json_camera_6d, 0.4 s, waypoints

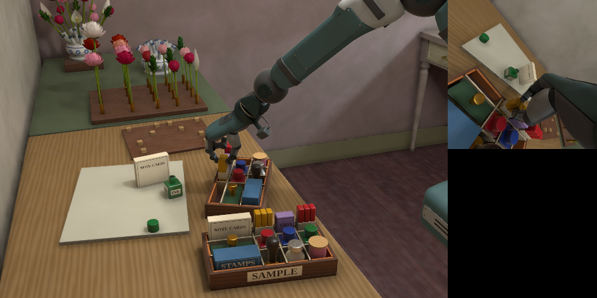R -1 24 1194, 6 76 65, -99 -6 16, 7, tips 16 32 124, 15 63 125, 6 45 65. Base. Camera 637, -2 -90 -44
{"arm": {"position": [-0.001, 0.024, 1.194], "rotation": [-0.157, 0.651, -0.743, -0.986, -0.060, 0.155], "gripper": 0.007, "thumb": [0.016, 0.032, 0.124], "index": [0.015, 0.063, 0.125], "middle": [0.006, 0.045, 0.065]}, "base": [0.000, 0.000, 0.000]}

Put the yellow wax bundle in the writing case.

{"arm": {"position": [-0.001, 0.030, 1.199], "rotation": [-0.156, 0.651, -0.743, -0.986, -0.061, 0.154], "gripper": 0.000, "thumb": [0.016, 0.037, 0.123], "index": [0.016, 0.059, 0.124], "middle": [0.006, 0.045, 0.064]}, "base": [0.000, 0.000, 0.000]}
